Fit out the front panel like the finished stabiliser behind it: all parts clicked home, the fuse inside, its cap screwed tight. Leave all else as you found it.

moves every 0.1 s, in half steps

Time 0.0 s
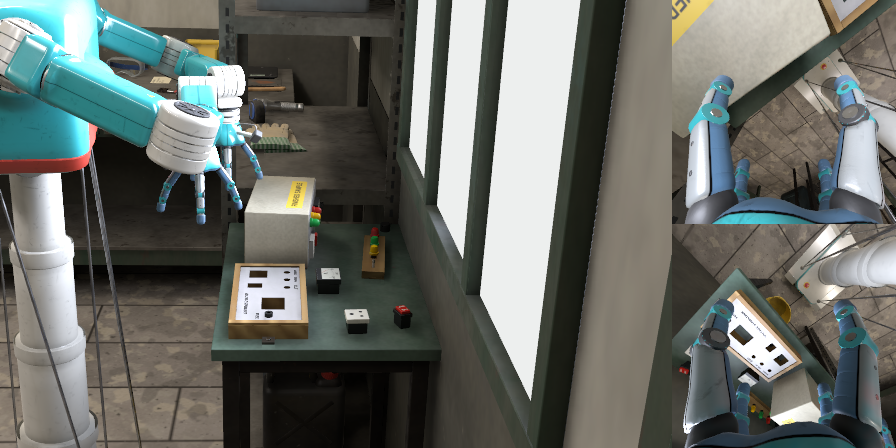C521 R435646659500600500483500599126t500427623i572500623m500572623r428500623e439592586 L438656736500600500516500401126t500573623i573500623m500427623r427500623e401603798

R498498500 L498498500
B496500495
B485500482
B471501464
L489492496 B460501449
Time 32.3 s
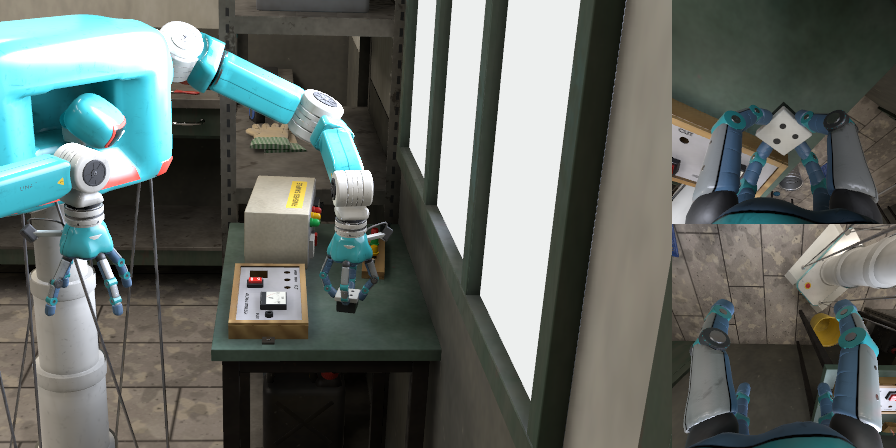C521 R402659583500600500565500576126t500427623i572500623m500572623r428500623e347606534 L505684649500600500597500474038t500525623i526500622m500473623r474500623e488616716

L456476541500578500500i482500492r519500492
L454482541500580502500
L452484541500580502500
L454486541500580500500
L454488541500582500500
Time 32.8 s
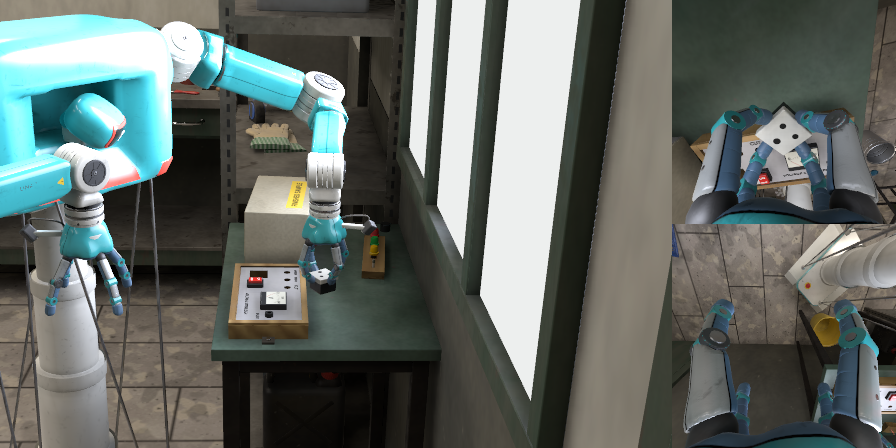C521 R402659583500600500565500576126t500427623i572500623m500572623r428500623e347606534 L493680660501600500551500414038t500525623i526500622m500473623r474500623e489609729

L454490541500582502500
L454492543502582502500t500484492i479500490m500523489r522500489
L454494543500582500500t500482491i476500488m500526487r525500487
L454494541500580500500t500480490i473500486m500528485r528500485
L454494541500580502500t500479490i472500485m500530484r528500485
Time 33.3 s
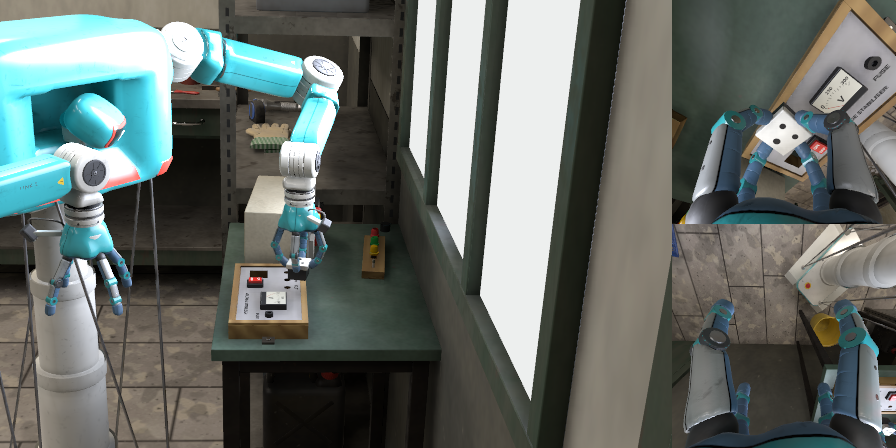C521 R402659583500600500565500576126t500427623i572500623m500572623r428500623e347606534 L480679671500600500476500403038t500525622i525500622m500474622r474500622e488603739

L454496541500582502500r529500485
L454500541500582500500r529500484e496476522
L454500541500582500500t500479489m500530483
L454500541500580500500
L454504541502580500500
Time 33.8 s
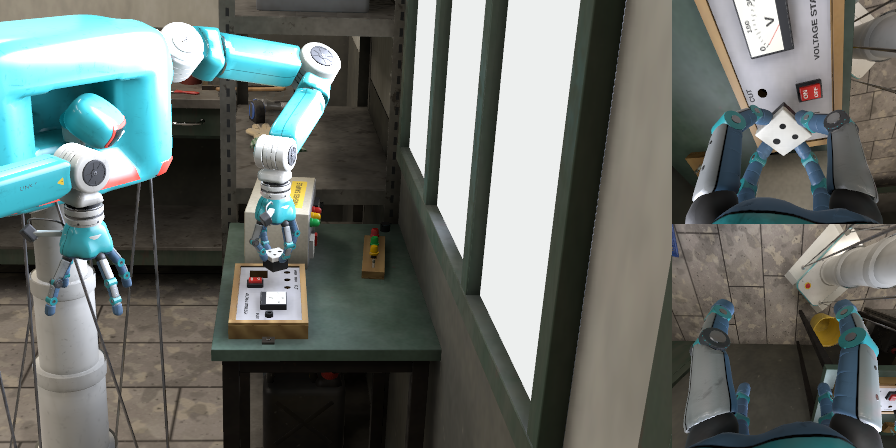C521 R402659583500600500565500576126t500427623i572500623m500572623r428500623e347606534 L468679682500600500415500448037t500525622i525500622m500474622r474500622e486597746

L456506539502576502500
L462508534500570502500
L472512526500550500500
L482512516500530500500
L492506506500514500500
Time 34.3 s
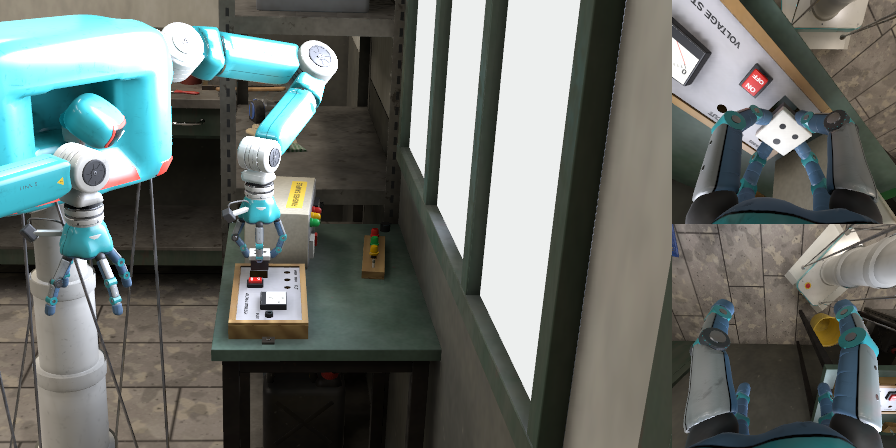C521 R402659583500600500565500576126t500427623i572500623m500572623r428500623e347606534 L460683689500600500400500494037t500525622i525500622m500474622r474500622e484596749

hold
hold
hold
hold
L498506500498500500500
L498514500498502500500
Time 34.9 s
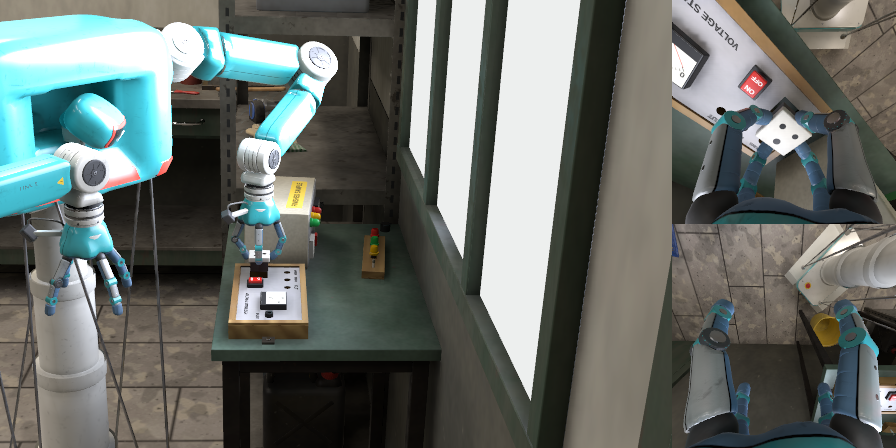C521 R402659583500600500565500576126t500427623i572500623m500572623r428500623e347606534 L460684689500600499400500494037t500525622i525500622m500474622r474500622e484597749

L498518500
L498520500
L498522502
L498518502
L500510500
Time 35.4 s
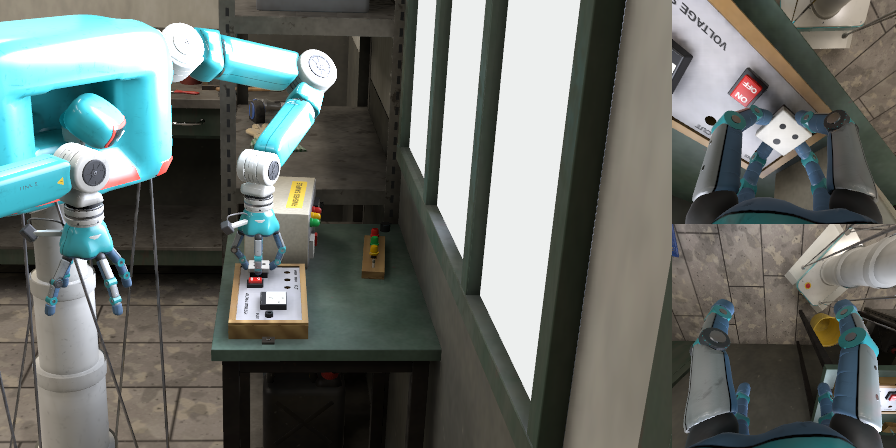C521 R402659583500600500565500576126t500427623i572500623m500572623r428500623e347606534 L460690689500600499400500495037t500525622i525500622m500474622r474500622e484601748

hold
hold
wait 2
L498506500i471500484m500531483r530500484
L498514500t500483492i477500489m500525488r524500489
L500510502t500494498i492500497m500509497r509500497
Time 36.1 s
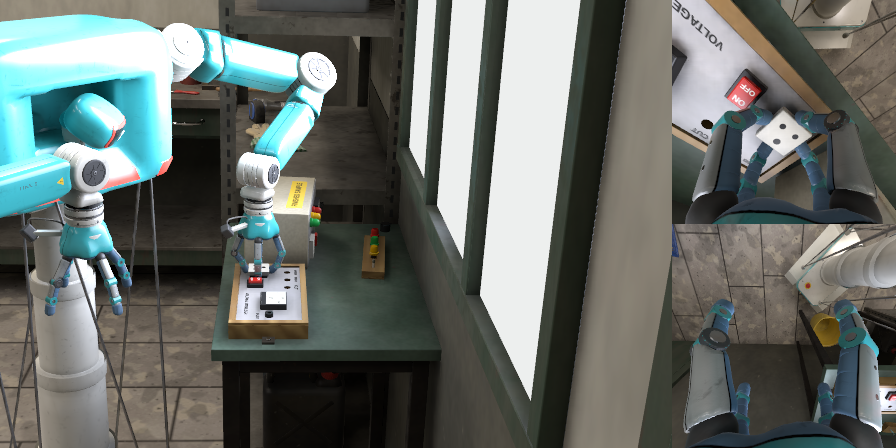C521 R402659583500600500565500576126t500427623i572500623m500572623r428500623e347606534 L460691689500600499400500495037t500525622i525500622m500474622r474500622e484603748

Lt500501500i501500500m500499500r499500500
L500498500t500502500i502500500m500498500r498500500
L500494500t500503500i503500500m500497500r497500500
L500482500t500503500i503500500m500497500r497500500
L500470502t500501501i497500501m500499501r499500501
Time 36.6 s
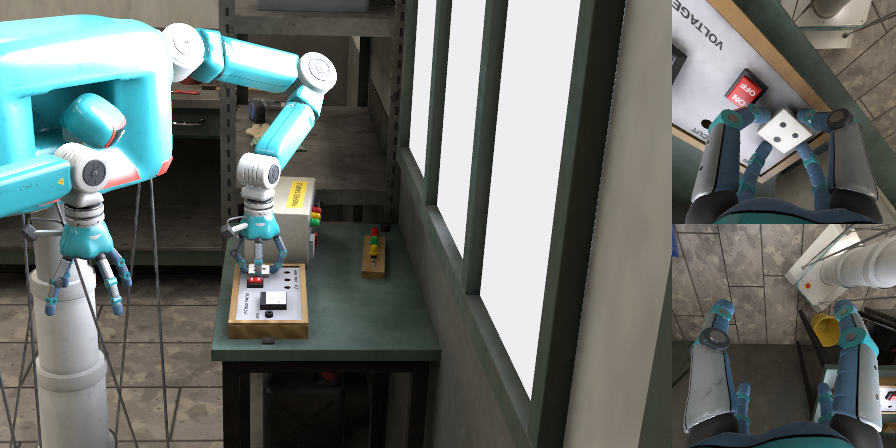C521 R402659583500600500565500576126t500427623i572500623m500572623r428500623e347606534 L460690689500600499400500495045t500529623i529500622m500470623r471500623e484602748

L498476502i495500501r499500501
L498490500t500495498i493500498m500508498r508500498
Lt500480492i475500488m500528488r527500488
Lt500495500i495500500m500505500r505500500
Lt500499502m500501502r500500502
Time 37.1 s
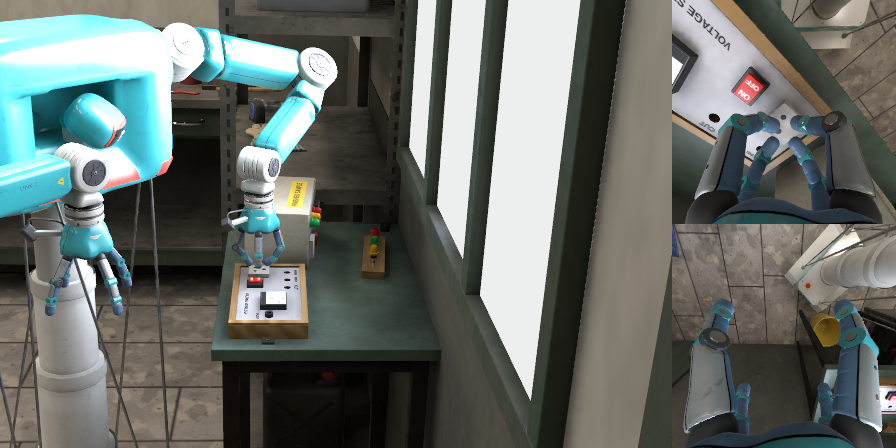C521 R402659583500600500565500576126t500427623i572500623m500572623r428500623e347606534 L460688689500600499400500495017t500516619i512500618m500486618r486500618e484600748

Lt500505503i507500504m500493504r493500504
Lt500489495i485500493m500516493r516500493
L498500502t500499501i502500501m500500501r501500501
L498504502t500494498i491500497m500509497r508500497
L500508500t500506503i510500504m500492504r492500504
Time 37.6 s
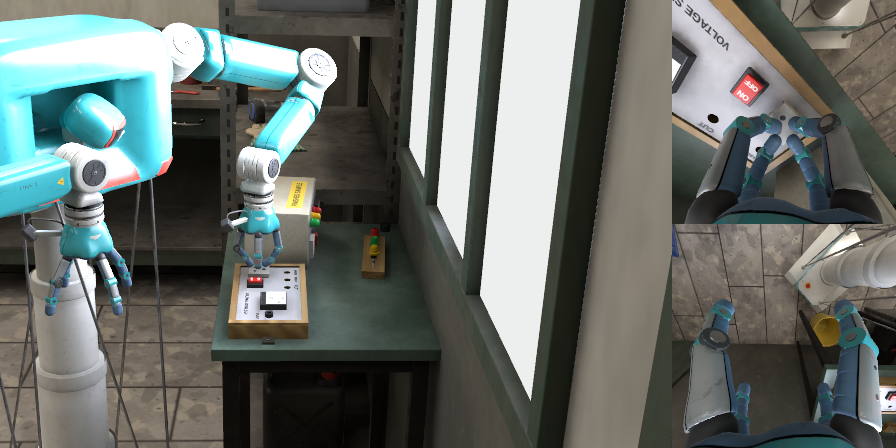C521 R402659583500600500565500576126t500427623i572500623m500572623r428500623e347606534 L460688689500600499400500495017t500517622i513500620m500486621r486500620e484600749

L500514500
L498518502t500504502i508500503m500493503
L498522502t500504502e500512492
L500528502i506500503m500494503r495500503
L500528502t500505503i507500503m500493503r494500503
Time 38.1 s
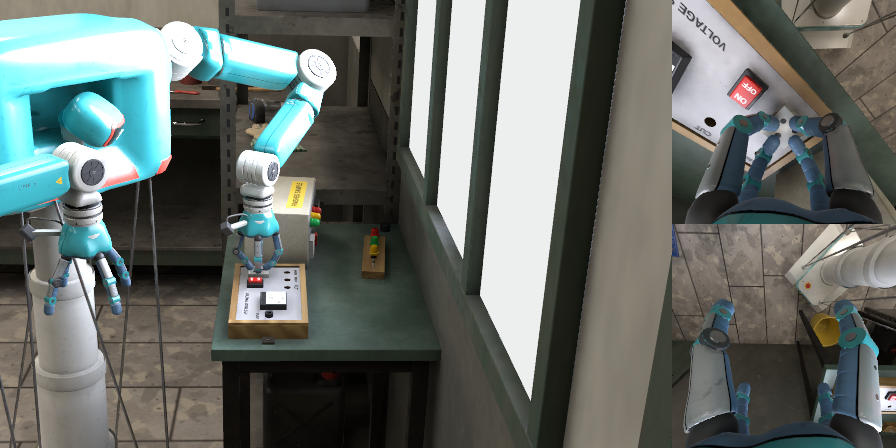C521 R401659583500600499565500576126t500427623i572500623m500572623r428500623e347606534 L460690689500600499400500495019t500517621i516500621m500484621r484500621e484601748

Lt500506504i508500504m500492504r493500504
Lt500507504i509500504m500491504r492500504
Li510500504m500490504r491500504
L500526502t500508505m500489505r490500505
L500506502t500509505i511500505m500488505r489500505
L504486500t500512505i514500505m500485505r487500505
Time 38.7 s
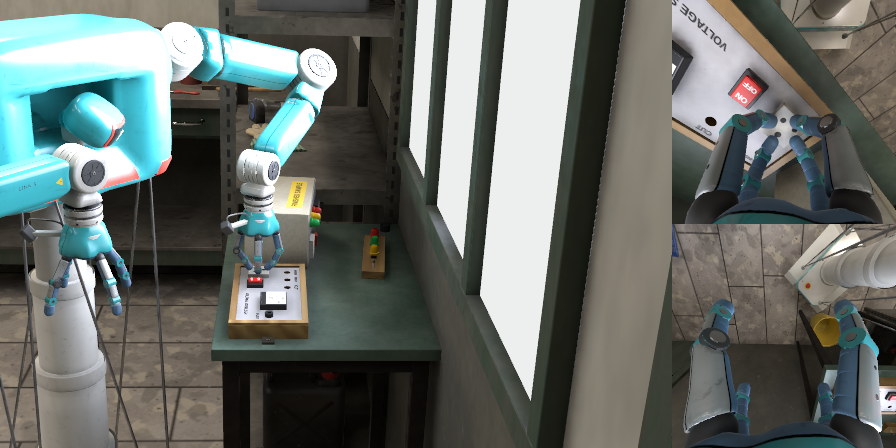C521 R401659583500600500565500576126t500427623i572500623m500572623r428500623e347606534 L460689689499600499400499495028t500520624i521500624m500479624r479500624e484601748

L520476488500498498500t500512504i512500504m500487504r488500504
L542468476500494498500t500502500i503500500m500496500r497500500
L570466483500486498500t500496498i496500498m500505498r504500498
L592466501500478498500t500494497i493500497m500507497r506500497
L600472521500474498500m500506498r505500498
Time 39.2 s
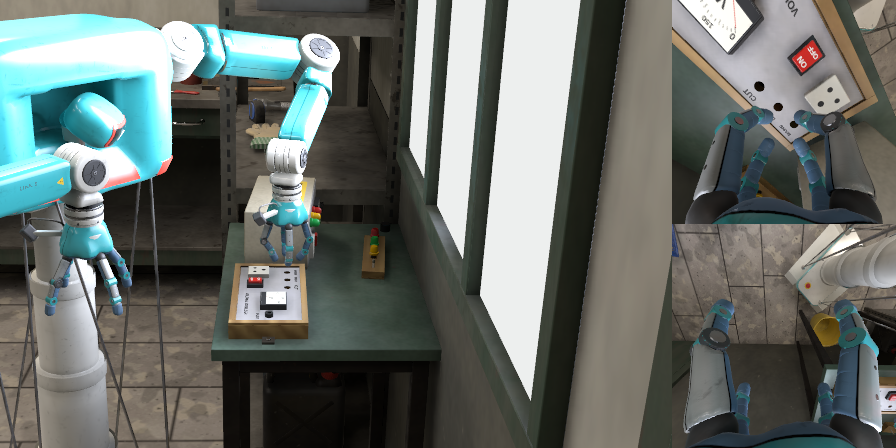C521 R402659583500600500565500576126t500427623i572500623m500572623r428500623e347606534 L477681686501600500402501482034t500523624i524500624m500476624r476500624e486593748

L598480539500472498500
L593484551498470496500
L589488557498470496500
L585490565500470498500
L581492571500470498500
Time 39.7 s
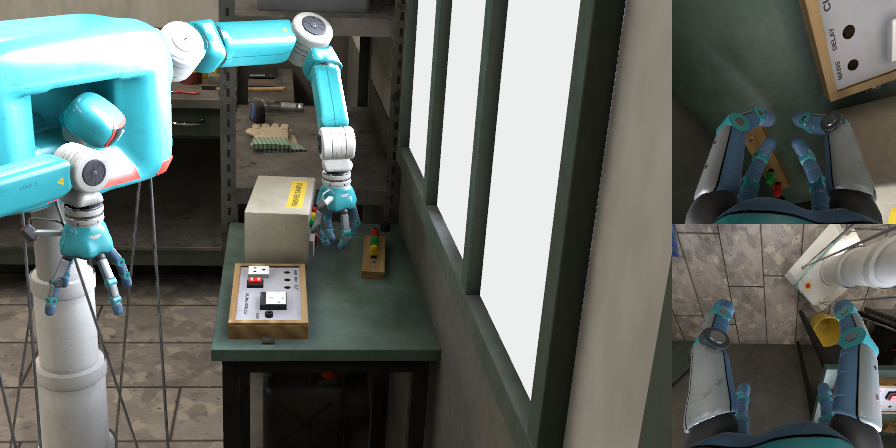C521 R402659583500600500565500576126t500427623i572500623m500572623r428500623e347606534 L503678702503600500411503455031t500522623i522500623m500478623r478500623e482582756

L575496575500470496500
L571498581500470496500
L563500587498470496500
L555502591498472496500
L537504594500476498500
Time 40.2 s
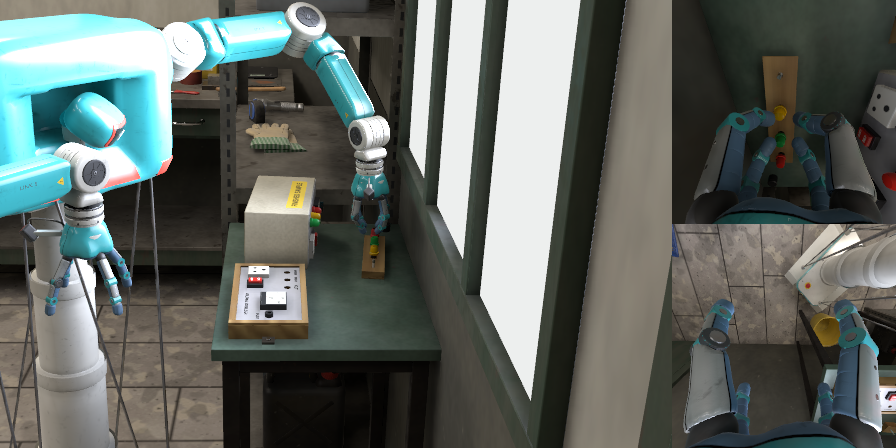C521 R402659583500600500565500576126t500427623i572500623m500572623r428500623e347606534 L521679725506600500427504432031t500522623i522500623m500478623r478500623e478578761

L521506588500480498500
L509504566500486498500
L500502542
L496500520500498500500
hold
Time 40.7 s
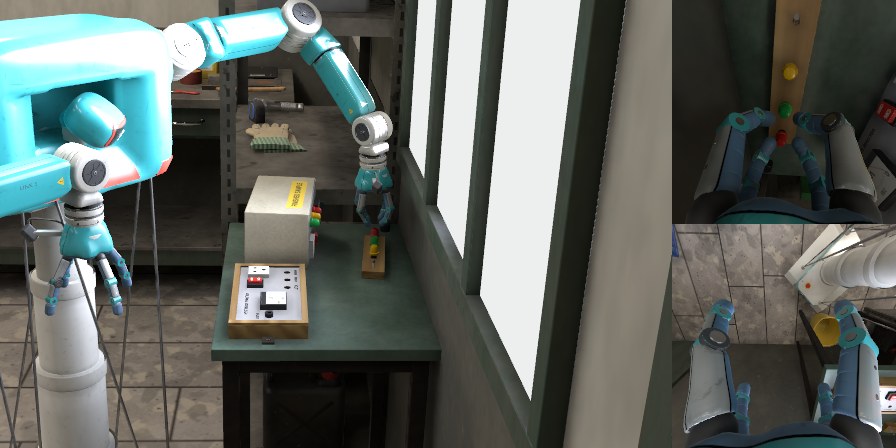C521 R402659583500600500565500576126t500427623i572500623m500572623r428500623e347606534 L522680738507600500433505426031t500522623i522500623m500478623r478500623e475576764

L498498500
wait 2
L500516500
L500534500
L500540500e512526488
L502538500
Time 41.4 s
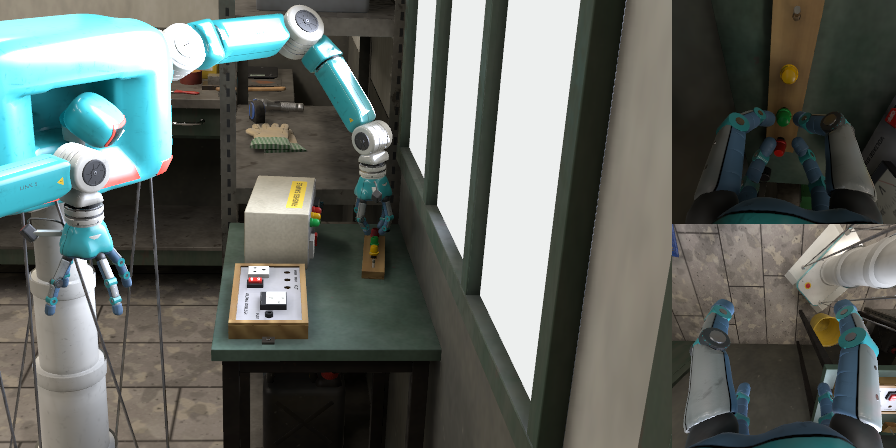C521 R402659583500600500565500576126t500427623i572500623m500572623r428500623e347606534 L522687738506600500433505426031t500522623i522500623m500478623r478500623e477580762

L502532500500500498500
L500524502t500496500i496500500m500504500r504500500
L500512502t500488500i488500500m500512500r512500500
Lt500488500i488500500m500512500r512500500
L498498500t500497499i495500498m500506498r506500498
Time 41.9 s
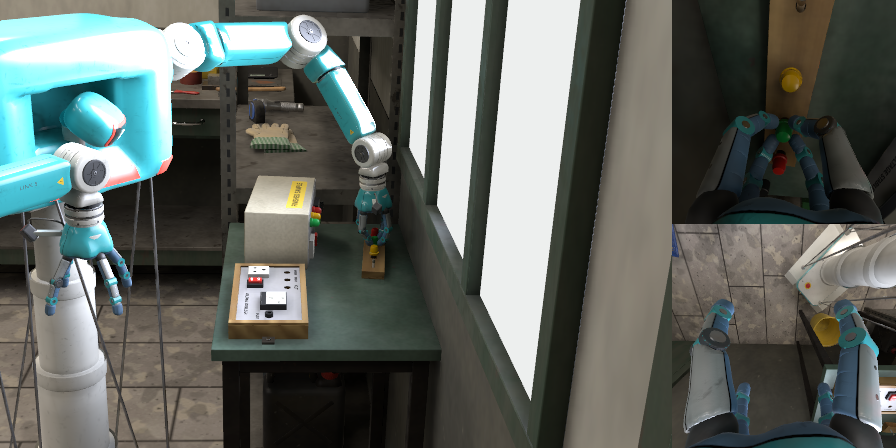C521 R402659583500600500565500576126t500427623i572500623m500572623r428500623e347606534 L523693738507600500433505426015t500514624i515500624m500485624r485500624e478584761

Lt500490494i485500491m500516491r516500491
Lt500482488i475500482m500526481r525500482
L500494500t500479486i471500479m500530478r529500478
L500474498i473500481m500529479r527500481
L500452492m500528480
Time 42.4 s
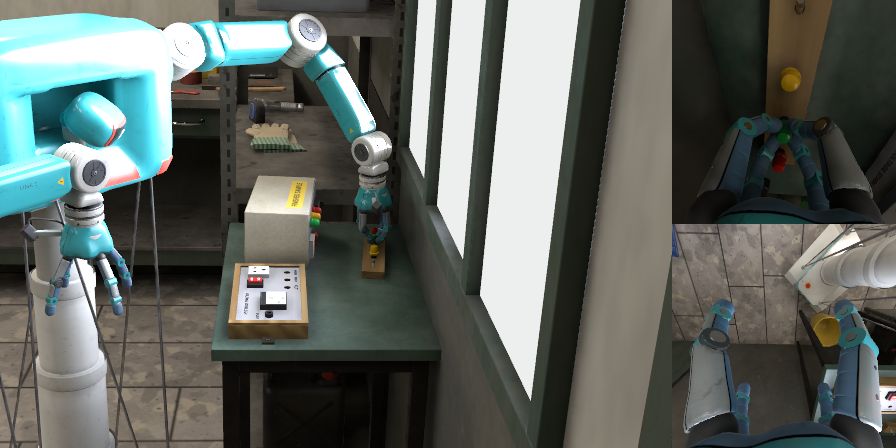C521 R402659583500600500565500576126t500427623i572500623m500572623r428500623e347606534 L523692737507600501433505426011t500512622i512500622m500487622r488500622e477583761

L492438466500496500500
L477434440500494500500
L457442422500490500500
L437454417500488500500
L427464415500488502500
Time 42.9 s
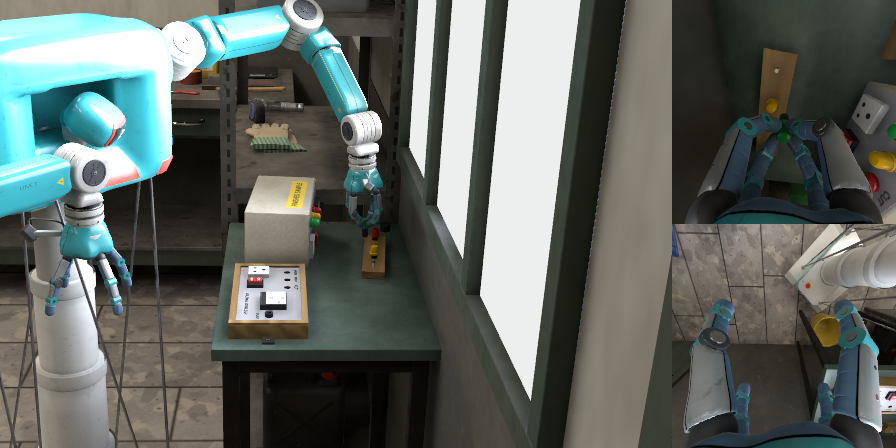C521 R402659583500600500565500576126t500427623i572500623m500572623r428500623e347606534 L516676723507600501437505422011t500512622i513500622m500487622r488500622e476573762

L421472417498486502500
L415480417498486500500
L411482421500486500500
L407486427500486500500
L405492433500486500500e526534468
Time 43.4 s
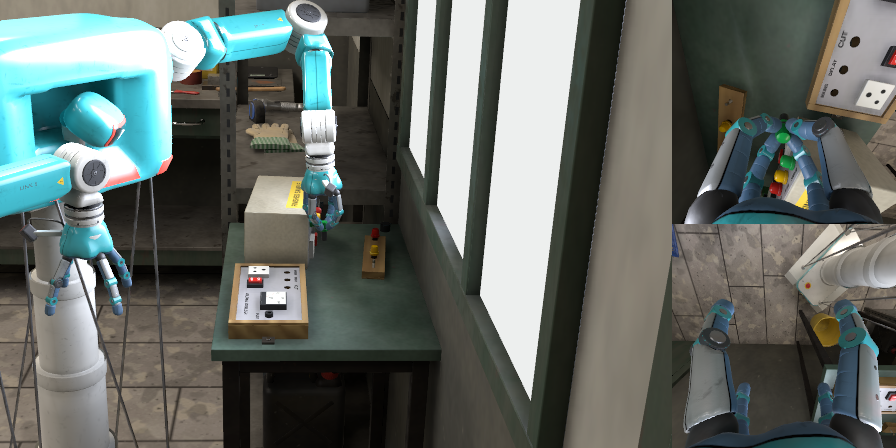C521 R402659583500600500565500576126t500427623i572500623m500572623r428500623e347606534 L493670701507600502447505415011t500512622i513500622m500487622r488500622e479577759

L411500451500488500500
L424508471500490502500
L452528493
L482544504
L496546506
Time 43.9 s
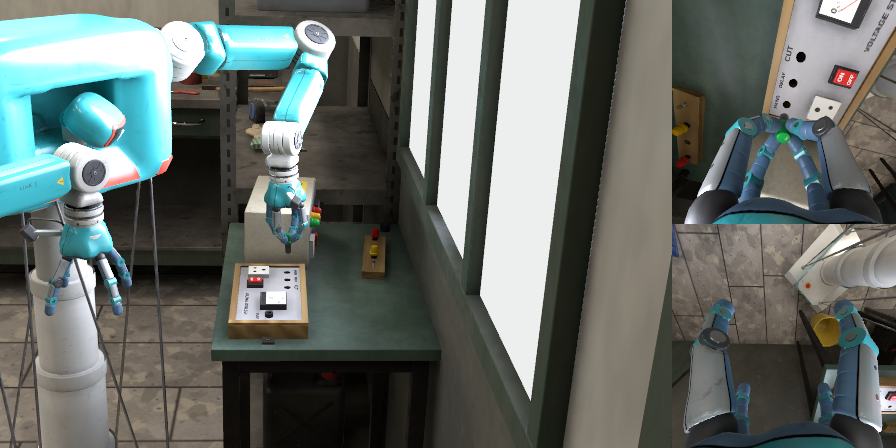C521 R402659583500600500565500576126t500427623i572500623m500572623r428500623e347606534 L475674692506600503454505411011t500512622i513500622m500487622r488500622e483587753

L500536502
L500520502
L500504502500500498500
hold
hold
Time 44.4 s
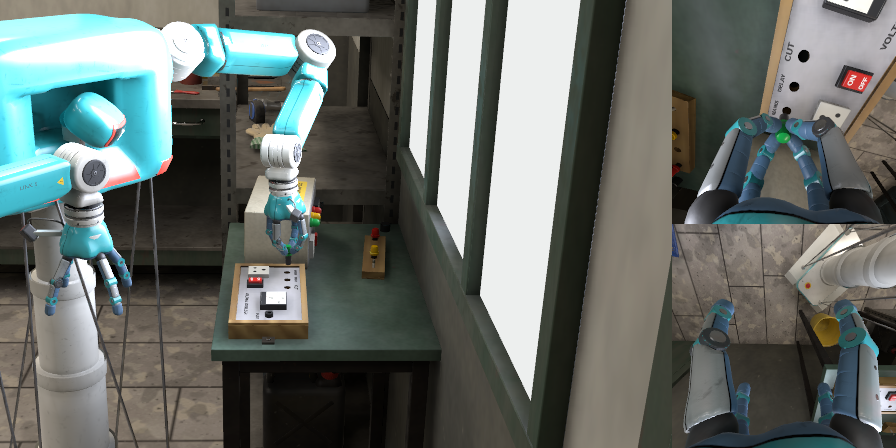C521 R402659583500600500565500576126t500427623i572500623m500572623r428500623e347606534 L475681692507600503454505411011t500512622i513500622m500487622r488500622e483591752

hold
L500506500500500504500
L500516498500500508500
L498522500
L498522502500500502500
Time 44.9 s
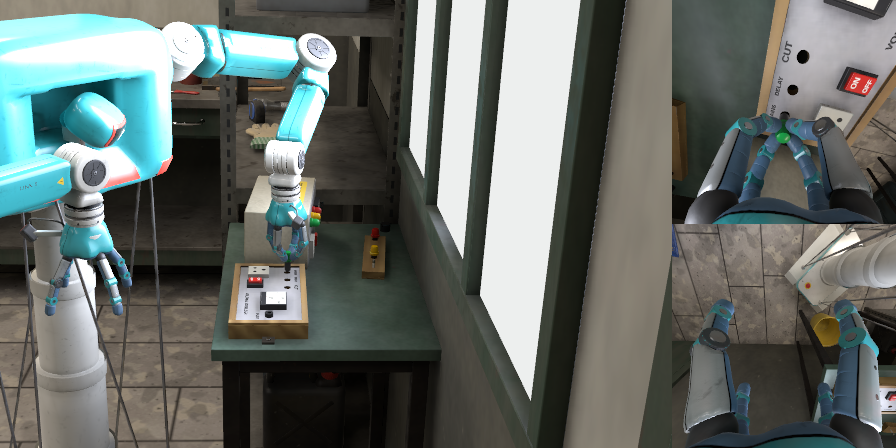C521 R402659583500600500565500576126t500427623i572500623m500572623r428500623e347606534 L475685692503600503454504411011t500512622i513500622m500487622r488500622e483593752

L498520502
L500518500
L500510500
hold
hold
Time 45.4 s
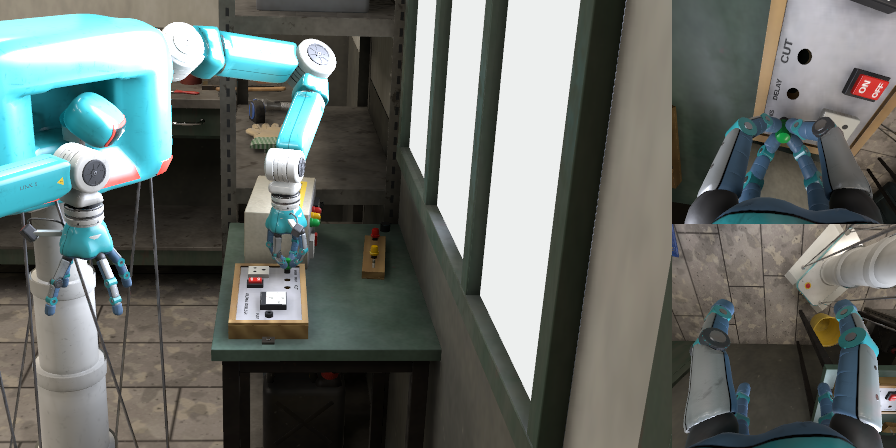C521 R402659583500600500565500576126t500427623i572500623m500572623r428500623e347606534 L475688692503600503454504411011t500512622i513500622m500487622r488500622e483596751

L500510500
L500524500
L500528500t500480487i473501482m501529479r527501481
L500526500i472500480r528500480
L500526500
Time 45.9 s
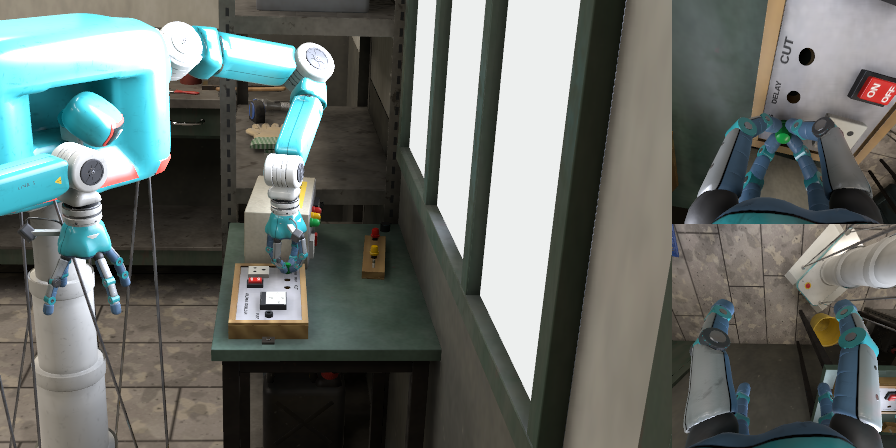C521 R401659583500600500565500576126t500427623i572500623m500572623r428500623e347606534 L475691692504600503454504411011t500512622i513500621m500487622r488500621e483598750

hold
L500526500
hold
L500524500t500485491i478500487m500523486r522500487
L500516500t500495497i492500496m500508496r508500496
L500508500t500501500i501500500m500499500r499500500
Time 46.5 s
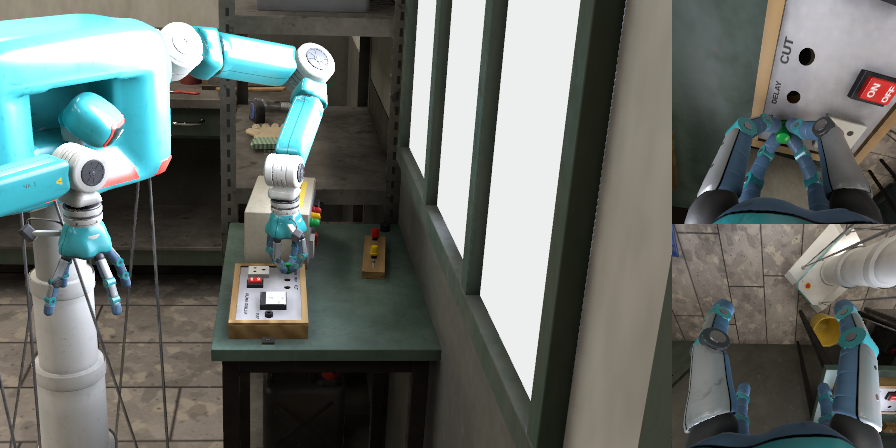C521 R401659583500600500565500576126t500427623i572500623m500572623r428500623e347606534 L475691692503600503454504411011t500512622i513500621m500487622r488500621e483598750

L500502500t500502500i502500500m500498500r498500500
L500492500t500501500i501500500m500500499r500500501
L500472500t500501500i501500500m500499500r499500500
L504454500t500505500i505500500m500495500r495500500
L526450496500502500500t500507501i506500501m500494501r493500500
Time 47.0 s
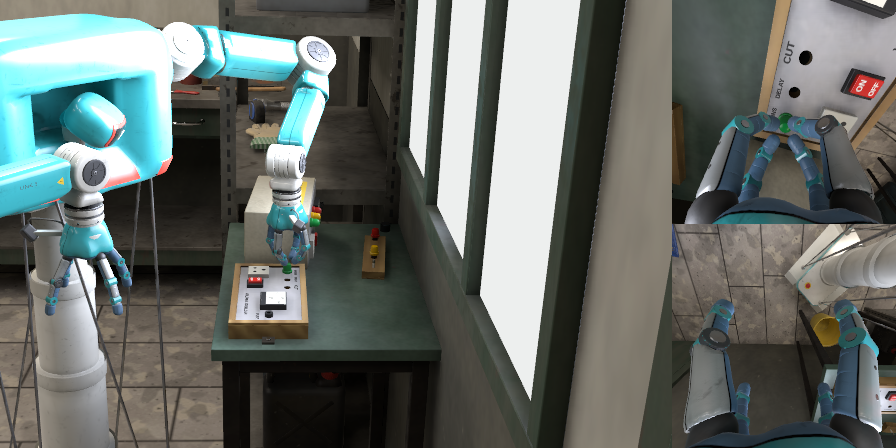C521 R402659583500600500565500576126t500427623i572500623m500572623r428500623e347606534 L476685692503600503454504411020t500516622i516500622m500483622r484500622e483594752

L554456495500506500500r494500501e508454498
L580466513502510500500e502454506
L596474537502512500500i502500501m500498500e492456518
L601482553502514500500
L597490563502516498500m500499500
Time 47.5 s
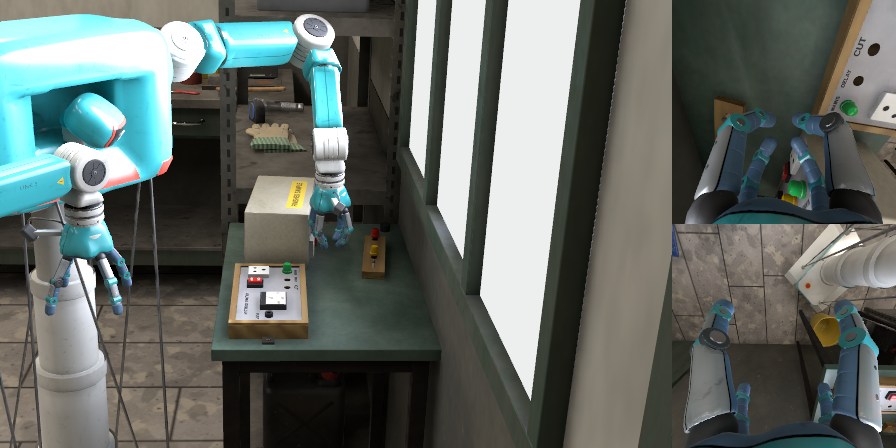C521 R402659583500600500565500576126t500427623i572500623m500572623r428500623e347606534 L497678698503600504446505416029t500521623i521500623m500479623r479500623e483583754

L591496569502516498500r499500500
L587500575502514500500
L575504577502514500500
L559508575502514498500
L537508560502510498500
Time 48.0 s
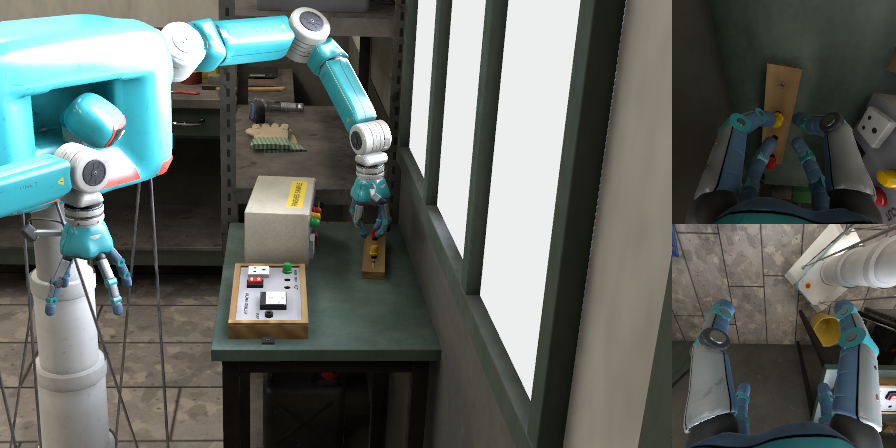C521 R402659583500600500565500576126t500427623i572500623m500572623r428500623e347606534 L520680720505600505435507424029t500521623i521500623m500479623r478500623e480580758

L516506540
L504502520500502500500
hold
hold
L498498500
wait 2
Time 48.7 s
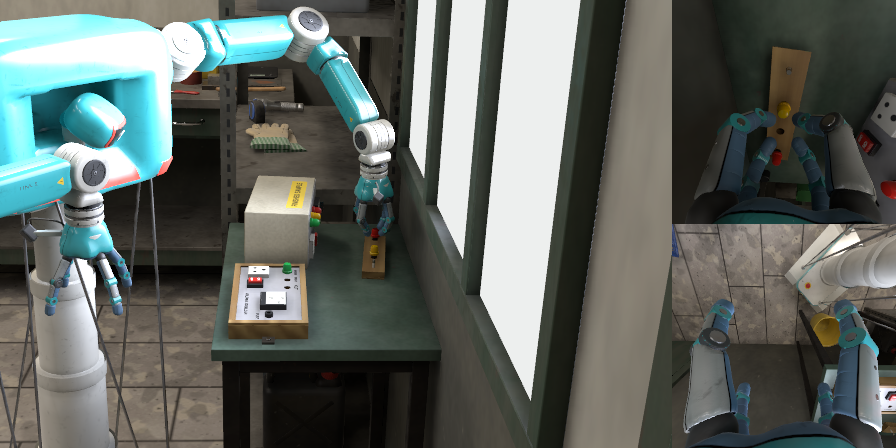C521 R402659583500600500565500576126t500427623i572500623m500572623r428500623e347606534 L522680723505600505434507425029t500521623i521500623m500479623r478500623e479580759

L500524500
L502550498
L502554500
L502542502t500496500i496500500m500504500r503500500
L500522502t500488500i488500500m500511500r511500500
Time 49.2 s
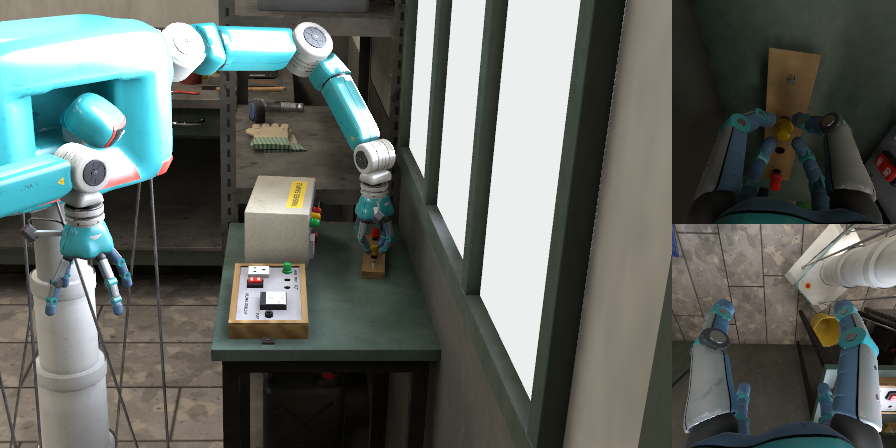C521 R402659583500600500565500576126t500427623i572500623m500572623r428500623e347606534 L522692723504600505434507425026t500520623i520500623m500480623r479500623e481587756

Lm500512500
Lt500494500i494500500m500505500r510500500
Li497500499m500502499r501500499
Lt500490494i487500492m500514492r512500493
Lt500483489i476500484m500524484r522500485
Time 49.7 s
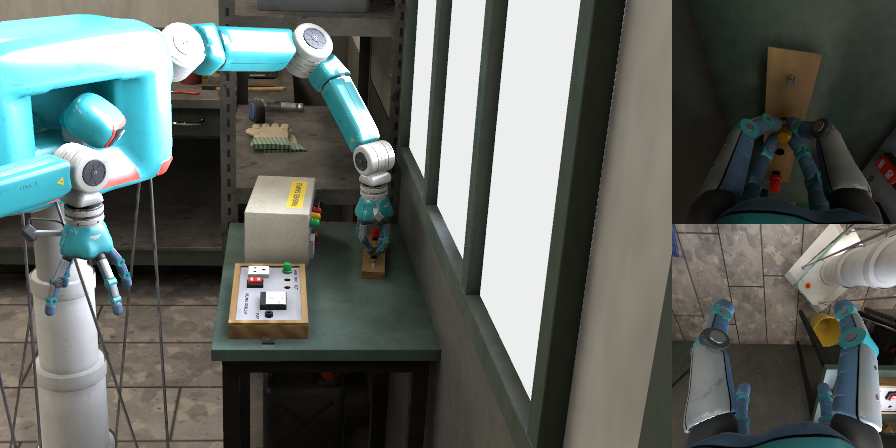C521 R402659583500600500565500576126t500427623i572500623m500572623r428500623e347606534 L522692723505600505434507425014t500512624i513500624m500485624r486500623e481588756

Lt500478485i471500478m500530478r529500479
L500494500i471500479m500531478r529500479
L498474500r529500479
L494454496m500531478
L474448478500496500500
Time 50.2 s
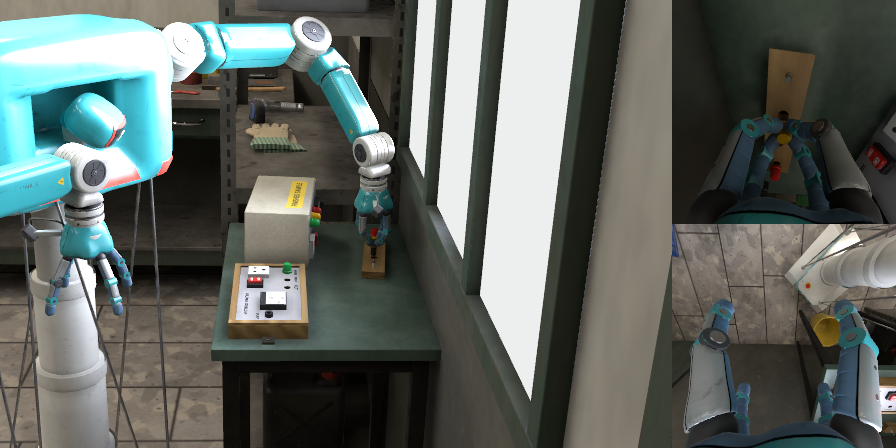C521 R402659583500600500565500576126t500427623i572500623m500572623r428500623e347606534 L521686722505600505434507425011t500511622i511500622m500486623r487500622e481585757

L449454457500492500500
L429466439500488500500
L419476429500486500500
Re500500500 L413484425500486500500e512504484
L411488423500486502500
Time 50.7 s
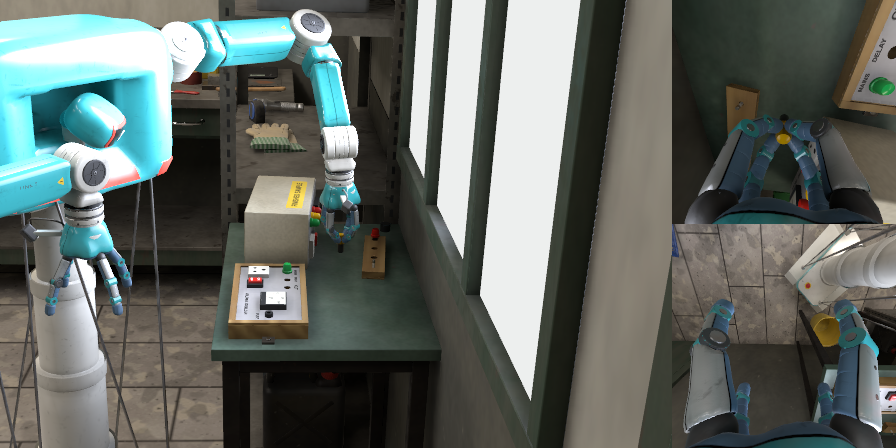C521 R402659583500600500565500576126t500427623i572500623m500572623r428500623e347606534 L503679706505600506442507419011t500511622i511500622m500486623r487500622e481581757

L411492423500484502500
L413496425500484500500
L417502429500486500500
L425504437500488500500
L445508455500490500500
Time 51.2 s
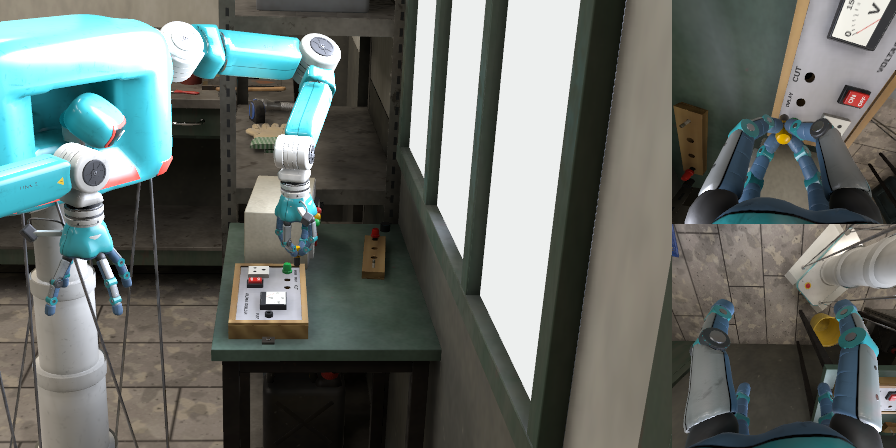C521 R402659583500600500565500576126t500427623i572500623m500572623r428500623e347606534 L478679685503600506454507412011t500511622i511500622m500486623r487500622e486592747

L466508472
L484506490
hold
L498498502i473499480m499531477r530499478
hold
hold
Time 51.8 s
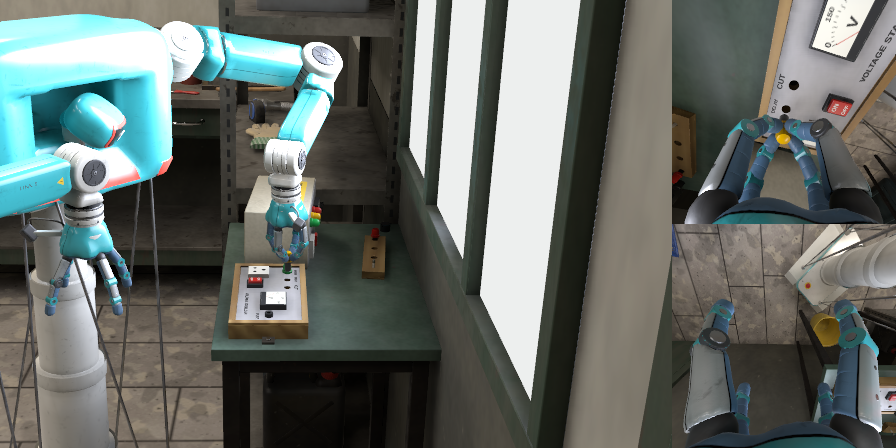C521 R402659583500600500565500576126t500427623i572500623m500572623r428500623e347606534 L475680683503600507455507411011t500511622i511500622m500486623r487500622e487596743

L498510500498500500500
L498522498496500502500
L496526498
L498522500i473499480m499531477r530499478
L500520500i473499480m499531477r530499478
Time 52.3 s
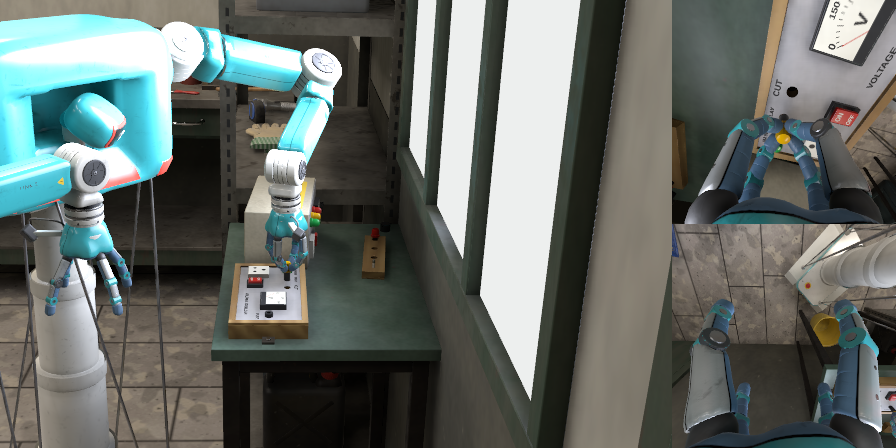C521 R402659583500600500565500576126t500427623i572500623m500572623r428500623e347606534 L475687682502600505455505411011t500511622i511500622m500486623r487500622e487600743

L500518500i473499480m499531477r530499478
L498510502i473499481m499531477r530499478
Li473499481m499531477r530499478e502498496
Li473499481m499531477r530499478
Li473499481m499531477r530499478
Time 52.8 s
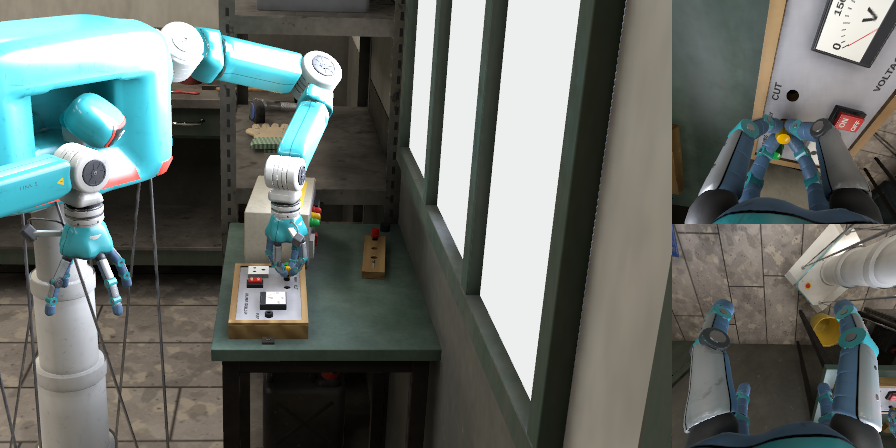C521 R402659583500600500565500576126t500427623i572500623m500572623r428500623e347606534 L475689682502600505455505411011t500511622i511500622m500486623r487500622e487601742

L500500500i473499481m498531477r530499478
L500510500i473499481m498531477r530499478
L498522502i473498481m498531477r530499478
L498526502i473498481m498531477r530498478
L498528500i471500478m500530478r529500479
